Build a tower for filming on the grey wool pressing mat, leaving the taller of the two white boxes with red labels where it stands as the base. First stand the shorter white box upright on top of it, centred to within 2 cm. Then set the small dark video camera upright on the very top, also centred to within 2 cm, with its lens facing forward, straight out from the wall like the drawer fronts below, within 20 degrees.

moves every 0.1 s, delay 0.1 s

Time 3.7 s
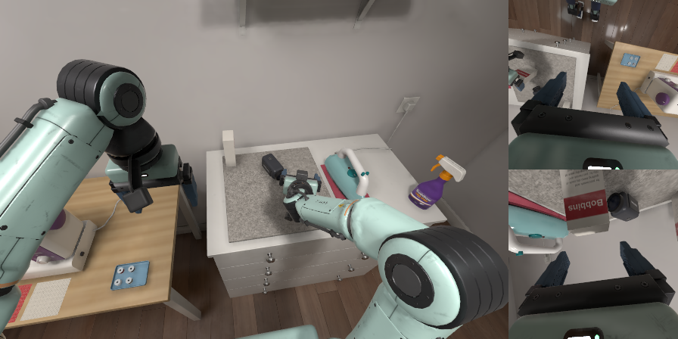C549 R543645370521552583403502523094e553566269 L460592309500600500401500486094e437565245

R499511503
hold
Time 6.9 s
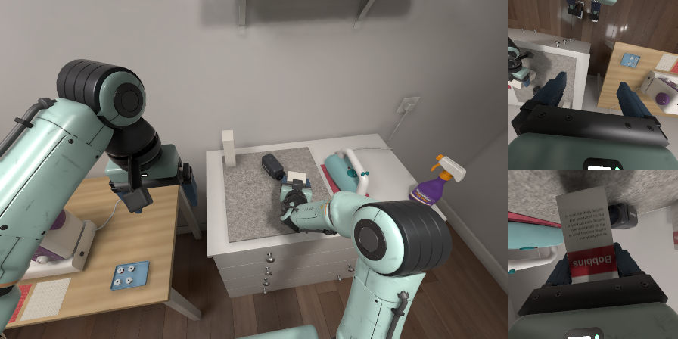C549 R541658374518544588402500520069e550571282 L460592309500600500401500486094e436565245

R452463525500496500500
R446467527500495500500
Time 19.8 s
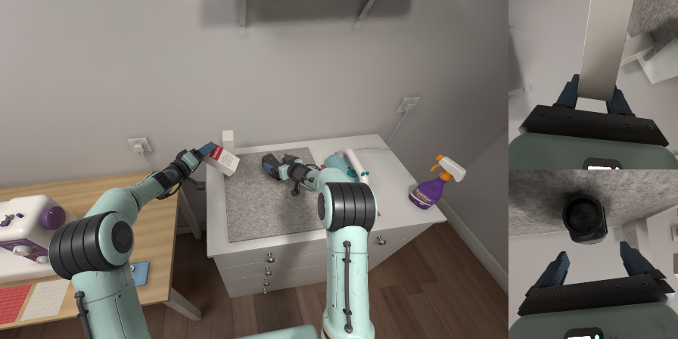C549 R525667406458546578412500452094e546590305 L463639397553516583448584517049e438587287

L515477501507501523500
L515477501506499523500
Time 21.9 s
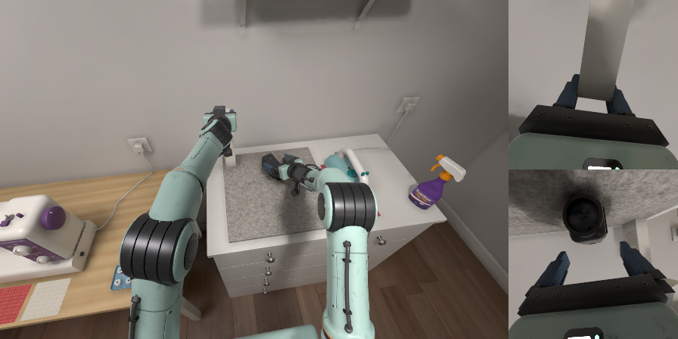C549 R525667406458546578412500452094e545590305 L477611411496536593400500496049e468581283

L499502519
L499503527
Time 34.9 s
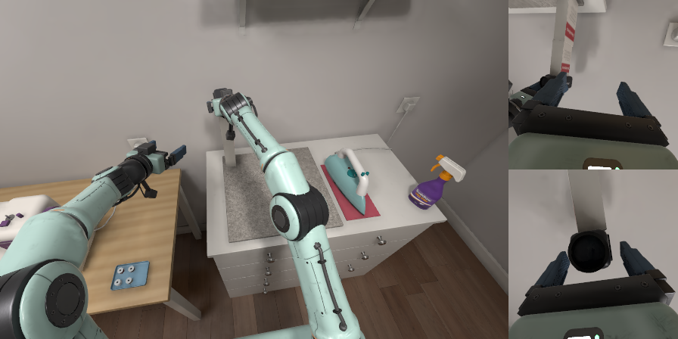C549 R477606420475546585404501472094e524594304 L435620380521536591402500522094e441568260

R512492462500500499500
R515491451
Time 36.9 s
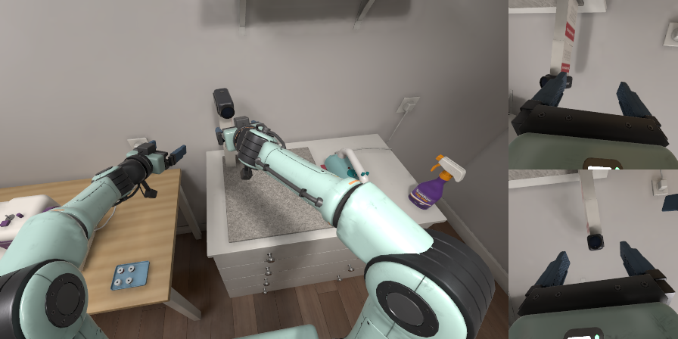C549 R490600377475546585404501472094e547564266 L435620380521536591402500522094e441568260

done
